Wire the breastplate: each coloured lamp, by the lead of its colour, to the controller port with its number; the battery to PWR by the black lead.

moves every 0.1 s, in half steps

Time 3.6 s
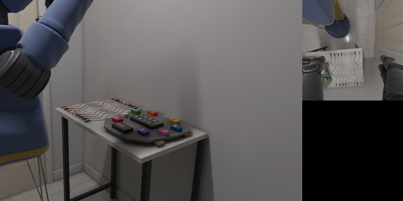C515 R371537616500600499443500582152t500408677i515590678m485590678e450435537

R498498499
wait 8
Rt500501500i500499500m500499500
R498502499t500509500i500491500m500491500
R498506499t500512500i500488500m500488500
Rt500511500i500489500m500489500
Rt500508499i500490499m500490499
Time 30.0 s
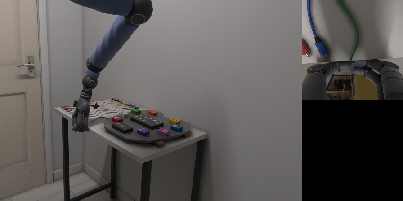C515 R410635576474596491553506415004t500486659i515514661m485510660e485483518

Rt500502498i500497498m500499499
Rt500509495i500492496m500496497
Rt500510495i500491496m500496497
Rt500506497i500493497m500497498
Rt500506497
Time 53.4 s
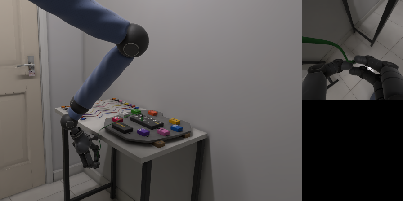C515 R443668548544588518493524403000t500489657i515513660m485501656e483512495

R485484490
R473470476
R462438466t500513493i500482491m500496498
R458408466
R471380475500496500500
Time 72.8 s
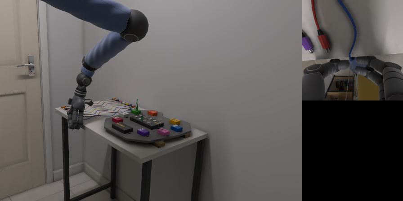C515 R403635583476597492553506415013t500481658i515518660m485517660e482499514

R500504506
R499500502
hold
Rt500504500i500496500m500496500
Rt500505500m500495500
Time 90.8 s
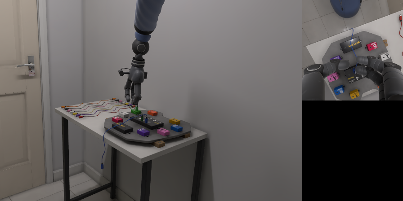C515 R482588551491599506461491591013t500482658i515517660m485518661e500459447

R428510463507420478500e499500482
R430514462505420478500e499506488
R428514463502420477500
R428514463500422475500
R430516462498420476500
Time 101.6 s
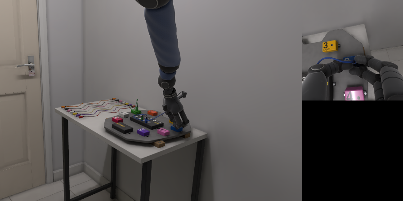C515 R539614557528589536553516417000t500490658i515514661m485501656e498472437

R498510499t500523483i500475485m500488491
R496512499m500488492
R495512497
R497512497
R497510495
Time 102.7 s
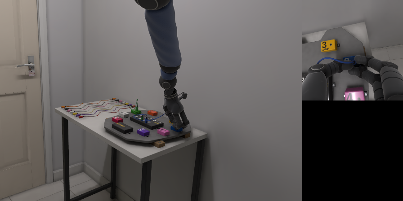C515 R539615557525591533553515416000t500490657i515513660m485499656e499473440

R494518493486500510500
R494520491488500509500
R493522489489500507500
hold
hold
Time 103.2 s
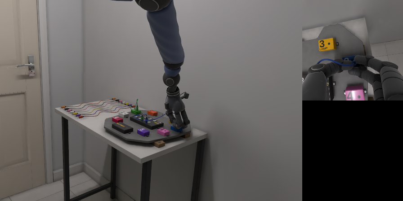C515 R539616557520594526552512415000t500490656i515513659m485499655e499473445

R493520487496500501500
hold
hold
R491522488500500500500
R490526486
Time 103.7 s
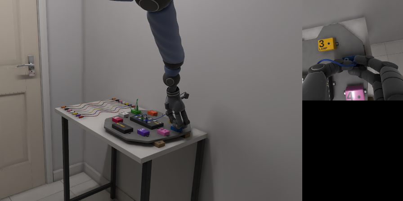C515 R539616557520595526552512415000t500490656i515513659m485499655e499473446

R490528484
R490532484
hold
hold
R494518491500500500500
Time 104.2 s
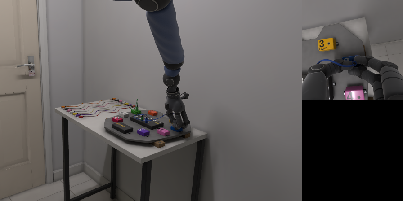C515 R539616557520594526552512416000t500490656i515513659m485499655e499474446

R495506497
R496498499
R496492499
R495492497
R495492497
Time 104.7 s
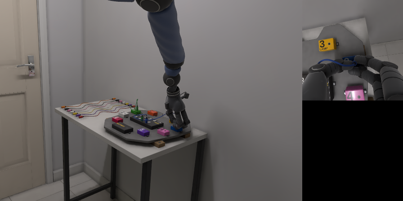C515 R540615557520594526552512416000t500491657i515513660m485499656e499473445

Rt500519487i500477488m500491494
Rt500517488i500478489m500493495
Rt500520486i500476487m500491493
Rt500522484i500474485m500489492
Rt500522483
hold
Rt500522484i500475485
Rt500515489i500481489m500495496
Rt500501497i500493495m500508501
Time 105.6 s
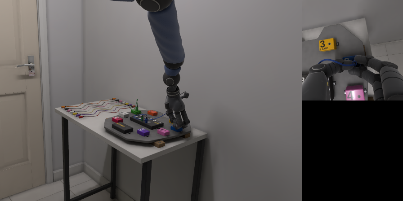C515 R539615557520594526552512416000t500491657i515514661m485500656e499473445

Rt500491501i500502498m500517504
Rt500489502i500504499m500516504
Rt500490502i500504499m500512503
R498496499t500495501m500509503
Rt500499500i500501499m500507502
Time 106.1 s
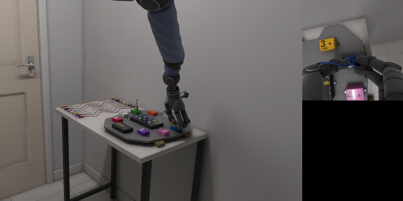C515 R539615557520594526552512415014t500480659i515518660m485516659e499473444

Rt500501500m500506503
Ri500499500
Rm500505503
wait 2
R495480495
R490456486
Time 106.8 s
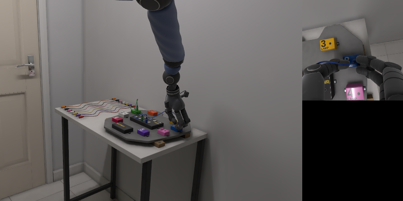C515 R539612556520594526552512415015t500481659i515518660m485521661e499472444

R479426466m500500501
R464406449m500497499
R448396445499500504500
R435398459496502509500
R413428500493504514500m500498499e501478498
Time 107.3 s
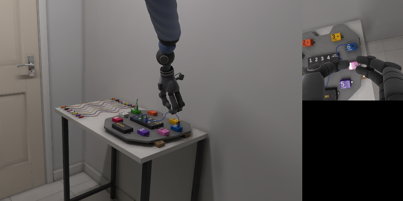C515 R527589546518595525551513415014t500481659i515518660m485518661e497463426

R390462539490504517500
R378484563490502517500
R374492562488504518500
R373494560489504520500
R373494558489504520500
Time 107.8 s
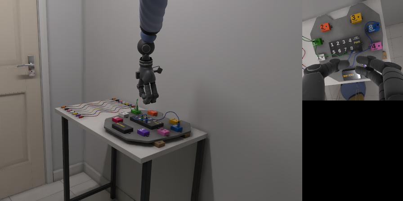C515 R497586560504599516546513412014t500481659i515518660m485517660e500464441

R375496558489504520500e506514602
R375496560487506520500e503514607
R376496562487506522500e499518606
R375496560487506522500e494520605
R375496560487504520500e491516606
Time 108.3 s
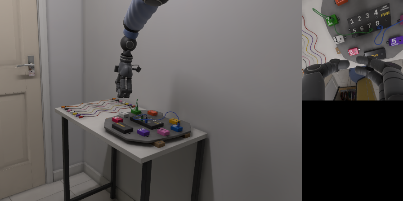C515 R465586575487599506539511408014t500481659i515518660m485517660e500468467

R377496559487504520500
R377496559487504520500
R376498557486506518500
R376506557488506518500
R381518558488504518500e468534597
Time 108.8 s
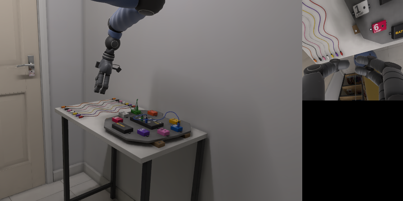C515 R433586591471596495533506406014t500481659i515518660m485517660e495474494

R392542553488504518500e463540595
R401566547490504515500e457554590
R420592535489504513500
R441606526491504513500
R461604516494504510500
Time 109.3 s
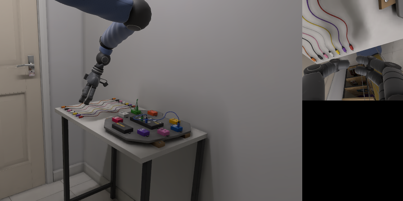C515 R413605601460591487530500405014t500481659i515518660m485517660e484488516

R472594511498502507500
R483568507
R490542503
R494518502
hold
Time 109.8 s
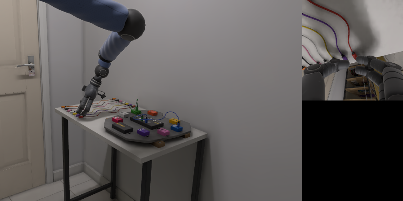C515 R408621603457589486529499404014t500481659i515518660m485517660e479498521

hold
R499496498
hold
hold
hold
R498504499
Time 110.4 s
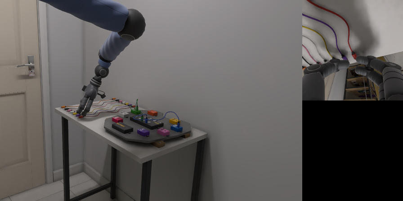C515 R409621603457589486529500404014t500481659i515518660m485517660e479498521

R499512498498498501500
R501518498498496501500
R501518498
R499516498
R497510497
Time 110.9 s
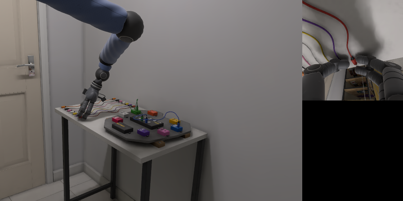C515 R409626602456589485531499405013t500481659i515517659m485517660e477500522

hold
Ri500500501
R498502499t500504500i500497501m500496500
Rt500505500m500495500
Rt500505500i500497501m500495500
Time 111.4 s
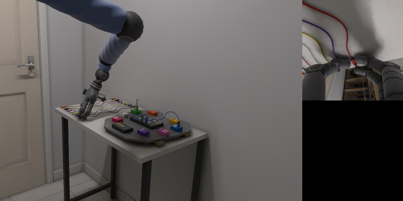C515 R409626602457589485531499405007t500485659i515514659m485514660e477500522

Rt500504500i500497502m500495500
Rt500504500i500497502m500495500
Rt500499500i500502502m500495500
Rt500501498i500500501m500500499
Rt500503497i500498499m500499498
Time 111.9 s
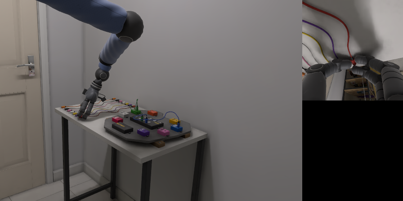C515 R409626602457589485531499405002t500486659i515514659m485509660e477500522

Rt500507497i500495499m500497498
Rt500506497m500496498
hold
hold
R493490496503500497500
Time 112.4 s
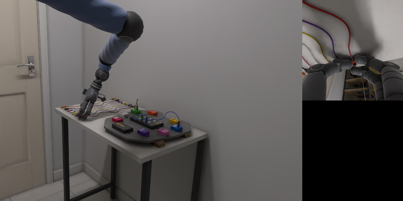C515 R409626602457589485531499405000t500488658i515514659m485505658e477500522

R487480491510500491500
R474480478520500480500t500504498i500494498
R464486464528502472500i500495498m500501501
R456492460533502467500
R457498464536502464500
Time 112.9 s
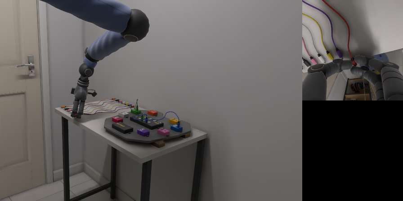C515 R402623596478597505531512406000t500489658i515514660m485505658e483498512

R460508467535500462500t500503498e505514478
R463518470535500462500t500504498i500494497m500499500e494524491
R472532478532502465500
R479540483529502468500t500505497i500493497
R489536488522502474500
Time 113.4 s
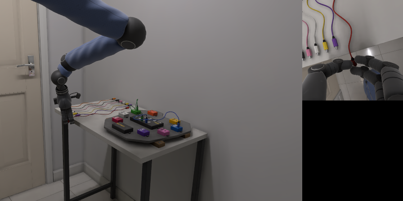C515 R396630591508594533537528411000t500489659i515514660m485504657e480506511

R494526493516500481500i500493496
R497514497t500504498i500494497m500501501
Rt500503498m500502501
hold
hold
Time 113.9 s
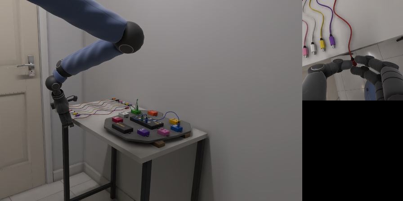C515 R396633590513592537539530413000t500488659i515514660m485505658e479510510

Rt500501499i500497498m500500501
Rt500501500i500499500m500499500
Rt500499500i500502500m500501500
Rt500497500i500503500m500503500
Rt500496500i500504500m500504500
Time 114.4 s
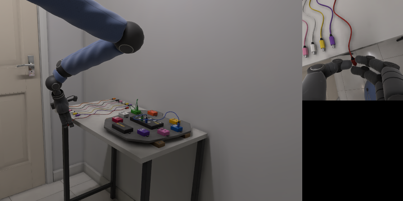C515 R396633591513592537539530413002t500486659i515516660m485507658e479510510

Rt500494500i500505500m500509501
Ri500502500m500509501
Ri500499500
Ri500499500m500504501
Ri500499500
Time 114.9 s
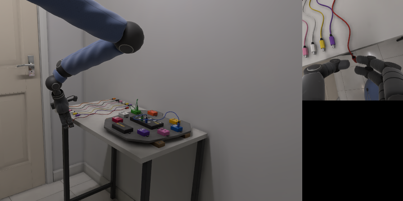C515 R396633591513592537539530413013t500481659i515518660m485516659e479510510

hold
hold
R497496497491496506500
R497494495479490514500
R498490494467484525500
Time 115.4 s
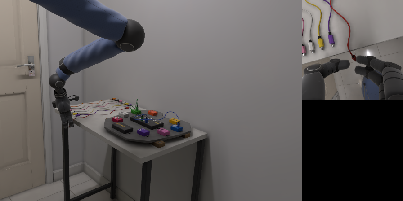C515 R396633590506596529541524412013t500481659i515518660m485517660e479508511

R498490492459480533500
R500488492456478536500
R500488492456478536500
R500490494466482529500
R499492496476488521500
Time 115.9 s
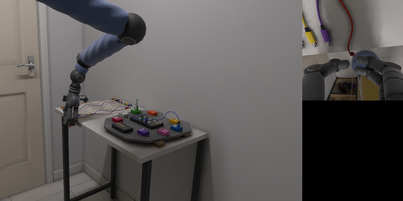C515 R395631587476597495552509415013t500481659i515518660m485517660e480502515

R499496496487494512500
hold
hold
hold
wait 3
R499498498
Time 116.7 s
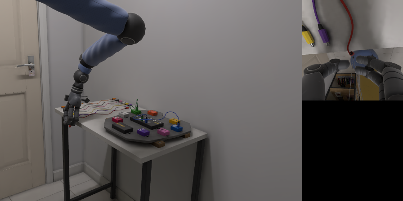C515 R395631587472596491553507415013t500481659i515518660m485517660e479502517

hold
hold
hold
R499506504501500498500
R503512510501500496500
R504516514
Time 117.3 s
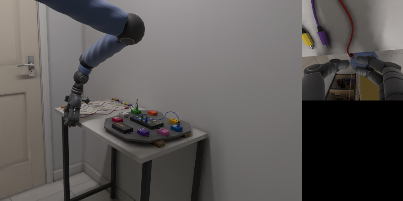C515 R396632587473596491553507415013t500481659i515518660m485517660e479503518

R504514514
R503510510499500498500
R499504504
R499500502
hold
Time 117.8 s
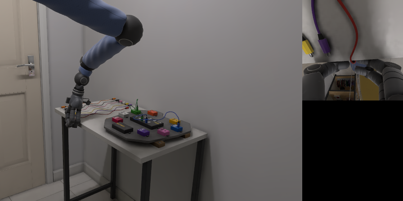C515 R397635590475596491553506415013t500481659i515518660m485517660e477504520

Rt500505500i500496500m500496501
Ri500495500
Rt500505500i500495500m500495500
Rt500504500i500495500m500494500
Rt500499500i500500499m500495500
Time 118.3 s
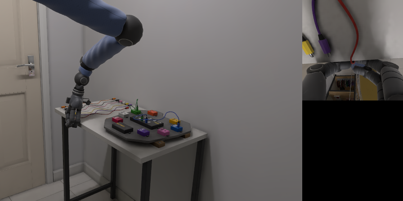C515 R397635590475596491553506415004t500486659i515514661m485512660e477504520

Rt500500499i500499499m500498500
Rt500505496i500494496m500497497
R498498499t500511493i500489495m500494495
Rt500515491i500486493m500490493
Rt500512493i500488494m500493496
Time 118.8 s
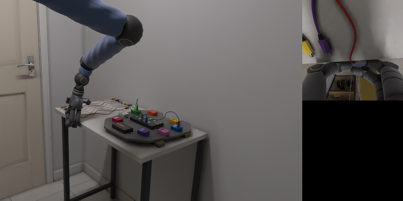C515 R397635590475596491553506415000t500489657i515513660m485504656e477504520

Rt500508496i500489495m500498500
Rt500504498i500491496m500503502
hold
R498494499i500491496
R498476499
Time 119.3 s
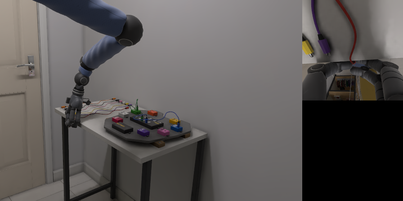C515 R397635590475596491553506415000t500488658i515514660m485505657e477504520

R496452499e514470498
R493414498
R493384496500500500500
R493364498t500506497i500490495m500499500
R493362496498502501500t500507496i500488494m500497499
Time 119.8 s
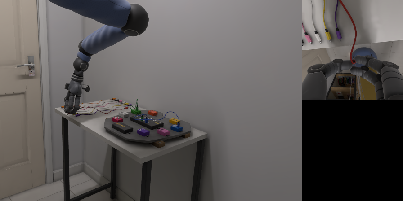C515 R397613589475596492553506415000t500488658i515514661m485505657e482492518

R491360498496512501500t500509495i500487494
R491362498492526500500t500510494i500486493m500496498e519436493
R488366495487540499500t500512493i500485492m500496498e517436493
R483370492485550498500t500512492i500484491m500496497
R479376485483556498500t500513492i500483491m500495497
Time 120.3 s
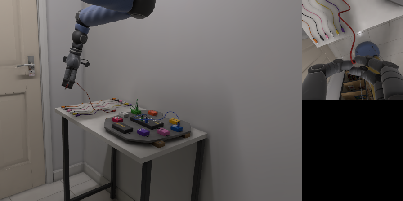C515 R395578588474596493528500404000t500489658i515514661m485502656e487476515

R476378479483560498500
R473382474483562498500
R470386471481564499500e509450494
R467390469479566499500
R469392469479568499500
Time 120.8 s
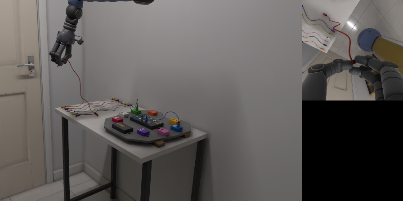C515 R389549582472596494473486405000t500489658i515514661m485501656e490463513

R471394462479568499500
R478408454479568499500e513454472
R498446438477570500500e524440440
R521486428477570500500e531438411
R536534431476572502500e531456397
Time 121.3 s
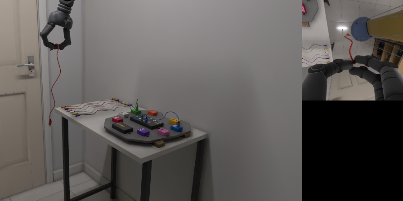C515 R386532570470595495427474437000t500489658i515514661m485501656e494449502

R544566445478572502500e527496406
R549586458477570500500e523536413
R551588466477570500500t500512493i500482490e519552416
R556590469475570500500e516552419
R564580475477570500500e512540420
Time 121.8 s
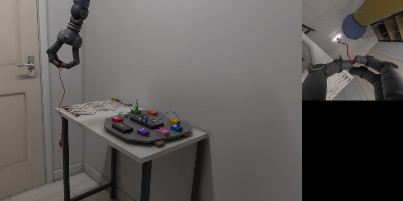C515 R401553557466594496406466506000t500489658i515514661m485501656e499456481

R571578479477568498500e509534423
R577572486477568498500e506532428
R588562498477570500500e504524437
R595552508477568500500e502514446
R599546515477566500500e501514465
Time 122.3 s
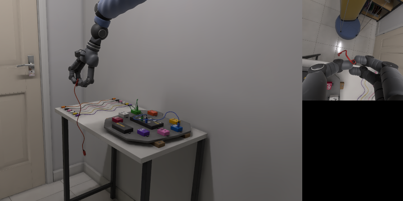C515 R422572555463593497429474566000t500489658i515514661m485501656e501463465

R602534525477566498500e501504479
R604526533477566498500
R604522535477564498500
R605518537477560500500
R607520536479558499500
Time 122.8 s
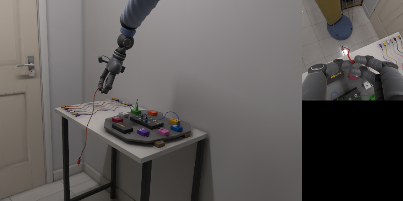C515 R450579563461592498478493597000t500489658i515514661m485501656e501464463

R611522537479556499500
R611526537479554499500
R604540535481548499500e495514545
R597556530485540498500
R574568524491524498500
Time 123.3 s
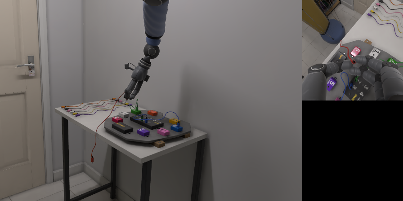C515 R479589572459591499523511597000t500489658i515514661m485501656e500468472

R552574515
R527562509
R511540503
R500518500501500498500
Rt500509496i500484491m500498499
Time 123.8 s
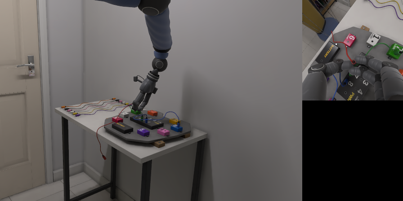C515 R487603575459591500527513595000t500489658i515514661m485501656e498474479

R496496501501500498500t500505498i500486493m500501501
Rt500504499i500488493m500502501
hold
R498496499
hold
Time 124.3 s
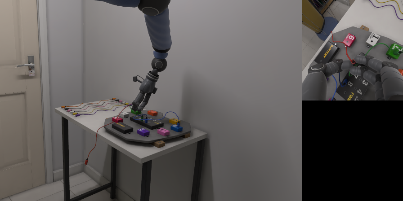C515 R487603575460592500528512595000t500488659i515513661m485503657e498474478

hold
hold
hold
R496494499
hold
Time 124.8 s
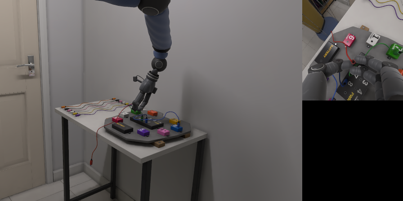C515 R487603575460592500527512595000t500488659i515513661m485503657e498474478

hold
hold
hold
hold
hold
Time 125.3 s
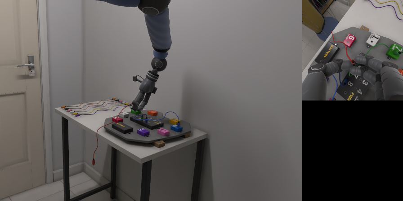C515 R487603575460592500527512595000t500488659i515513661m485503657e498474478

hold
hold
hold
hold
hold
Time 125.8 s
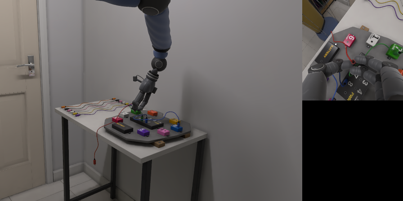C515 R487603575460592500527512595000t500488659i515513661m485503657e498474478

hold
hold
hold
hold
hold
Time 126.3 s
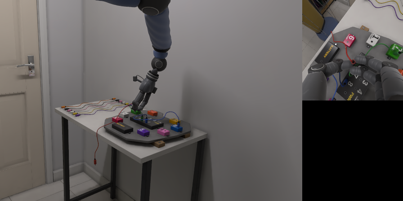C515 R487603575460592500527512595000t500488659i515513661m485503657e498474478

R506504498498502501500
R515512500
R517522502498502499500
R513528501e494512531
R506526498498500499500t500507495i500490496
